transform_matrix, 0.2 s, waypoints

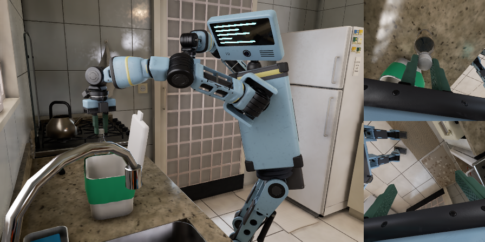R 360 64 1280, 0 0 -100, 93 36 0, 110. L 577 502 1122, 0 0 -100, -53 -85 0, 24. Camera -20 1321 1388, 30 -93 -23, -95 -31 2
right matrix: -0.356 0.934 0.000 0.360 0.934 0.356 0.000 0.064 0.000 0.000 -1.000 1.280; gripper: 0.110
left matrix: 0.847 -0.531 0.000 0.577 -0.531 -0.847 0.004 0.502 -0.002 -0.003 -1.000 1.122; gripper: 0.024

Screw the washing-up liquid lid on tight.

right matrix: -0.357 0.934 0.000 0.360 0.934 0.357 0.000 0.064 0.000 0.000 -1.000 1.280
left matrix: 0.790 -0.613 0.001 0.577 -0.613 -0.790 0.004 0.502 -0.002 -0.003 -1.000 1.119; gripper: 0.000
